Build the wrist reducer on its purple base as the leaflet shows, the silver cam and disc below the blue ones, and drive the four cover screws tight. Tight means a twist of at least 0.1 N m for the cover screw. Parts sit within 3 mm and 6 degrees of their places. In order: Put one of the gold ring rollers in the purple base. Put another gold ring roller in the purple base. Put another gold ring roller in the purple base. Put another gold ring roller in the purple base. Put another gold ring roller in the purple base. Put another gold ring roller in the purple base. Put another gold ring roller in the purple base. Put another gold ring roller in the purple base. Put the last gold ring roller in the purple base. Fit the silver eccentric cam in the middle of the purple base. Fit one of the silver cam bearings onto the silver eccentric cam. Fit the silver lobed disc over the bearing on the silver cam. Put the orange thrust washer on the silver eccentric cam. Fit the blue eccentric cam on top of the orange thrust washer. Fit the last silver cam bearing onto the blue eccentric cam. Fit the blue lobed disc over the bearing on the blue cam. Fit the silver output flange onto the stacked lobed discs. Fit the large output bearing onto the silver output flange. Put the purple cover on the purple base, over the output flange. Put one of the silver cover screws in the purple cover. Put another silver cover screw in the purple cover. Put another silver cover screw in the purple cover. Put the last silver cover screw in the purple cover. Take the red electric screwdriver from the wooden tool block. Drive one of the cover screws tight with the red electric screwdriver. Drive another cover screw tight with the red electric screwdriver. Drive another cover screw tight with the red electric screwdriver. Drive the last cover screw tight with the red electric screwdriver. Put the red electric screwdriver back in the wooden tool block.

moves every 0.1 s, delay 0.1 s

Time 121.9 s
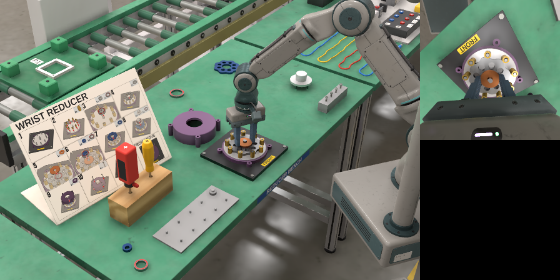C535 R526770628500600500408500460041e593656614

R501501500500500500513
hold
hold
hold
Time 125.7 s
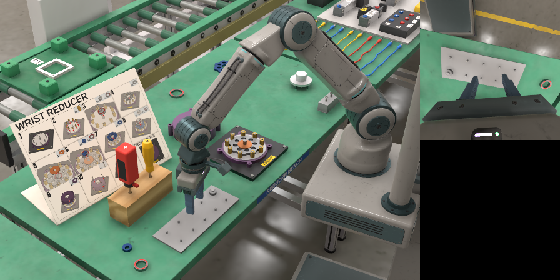C535 R491762546500600500468500405054e550653587

B511501532
R500500501 B508501523
B504501512
R499500502500501500500
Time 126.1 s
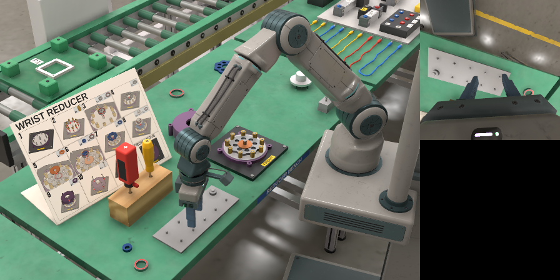C535 R491762535500600500477500403054e546653582

hold
hold
hold
R494498499500502500488 B500500500
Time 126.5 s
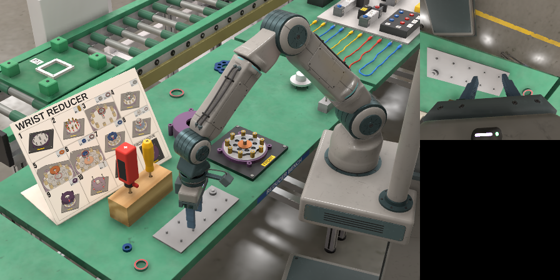C535 R491762535500600500477500403054e546653581

R487496497500505500500
R474499494500509500500
R463503492500513500500
R455507490500515500500
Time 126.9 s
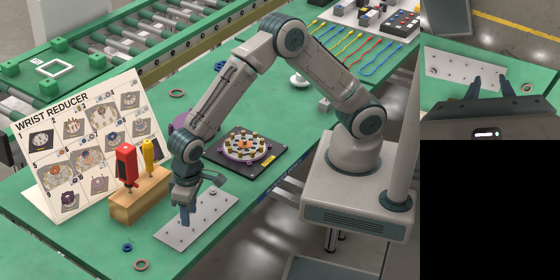C535 R486761534500600500470500405042e543655580

R451510489500516500500
R450512489500517501500
R451514489500517501500
R454515489500516501500
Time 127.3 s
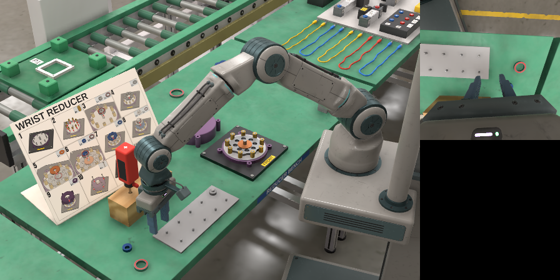C535 R466764529501600500449501414042e532670574

R459516491500514501500
R471515493500510500500
R483512496500506501500
R493506499500503501500
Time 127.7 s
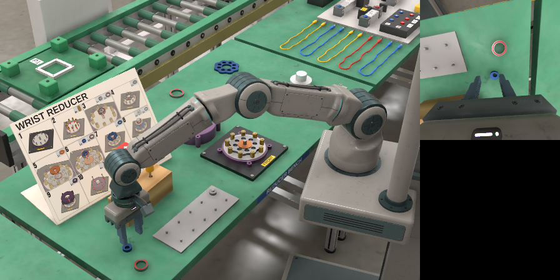C535 R450770525501600500433501426042e523690567

hold
R500500500
hold
hold
R500503500
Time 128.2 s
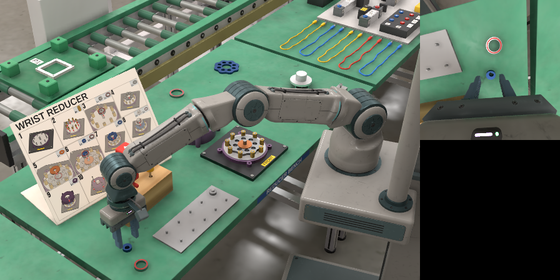C535 R448772525500600501431500428042e522693566

R499507500
R498512500
R498514500
R499513500
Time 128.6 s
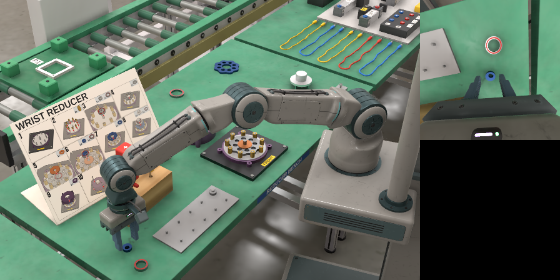C535 R447775525500600501431500427042e522695566

R500509500
R501505500
hold
hold
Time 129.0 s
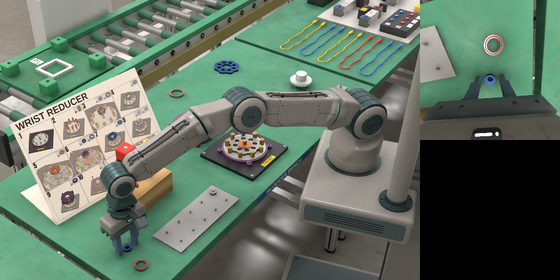C535 R447779525500600501431500427042e521698566

hold
R500500501500500500460
R500500501500500500460
R500500500500500500473
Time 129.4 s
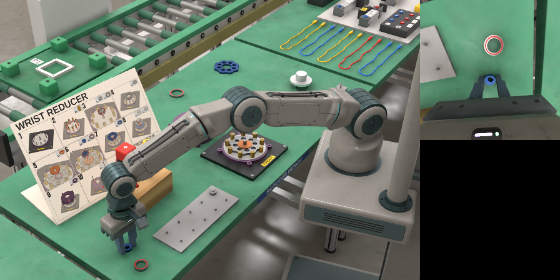C535 R447779525500600501431500427024e521697566

R500500500
hold
hold
R502493502500499500500
R506486506500496500500
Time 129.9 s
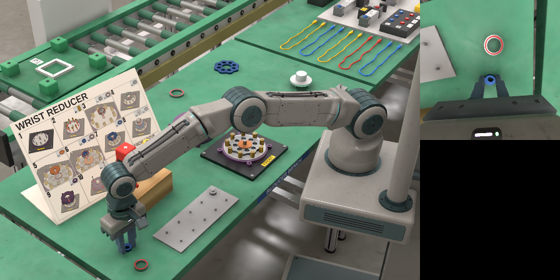C535 R447779525500600501431500427024e521697566

R518482516499488500500
R531483526499480500500
R539484534500476500500
R542485537500474499500
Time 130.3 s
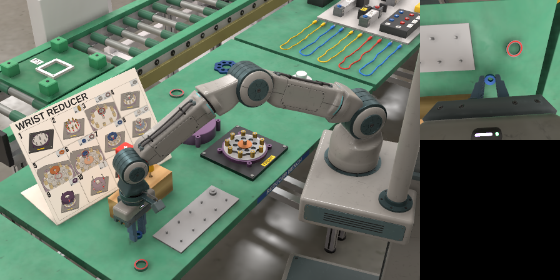C535 R456772533499600500447499415024e525682572

R542488539500473499500e520456536
R541490540500472499500e521462537
R540491541500472499500
R539491541500472499500
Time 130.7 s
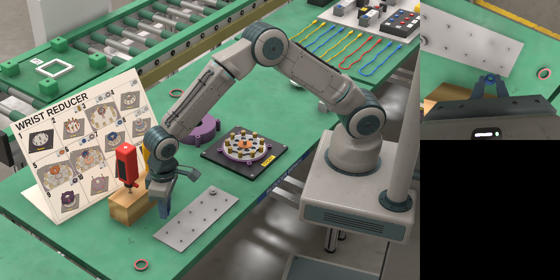C535 R473768549499600500484500401024e534663586

R538491542500472499500
R537492543501472499500
R536493543500472499500
R535494544500472499500
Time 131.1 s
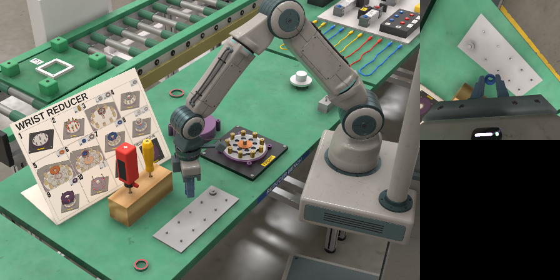C535 R488765566500600500524500403024e545651599

R534494545500472500500
R534495546500472500500
R533495546500472500500
R532496547500472499500
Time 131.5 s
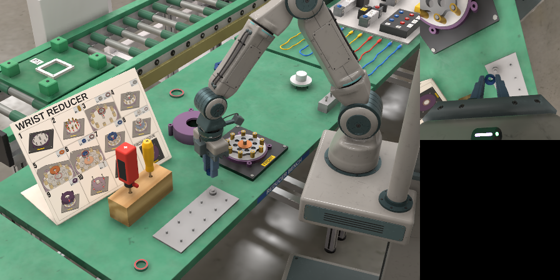C535 R502763585499600500560500420024e557643611

R530496548500472499500
R529497549500472500500
R528498549500472500500
R528500549500473500500
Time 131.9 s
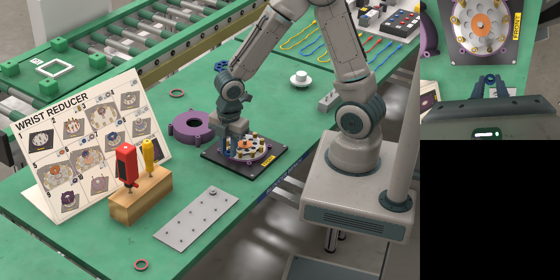C535 R515761606500600500587500450024e570638619

R526502548500473500500
R523504545500475500500
R516507532501482500500e509501517
R509509519501490500500e502503514
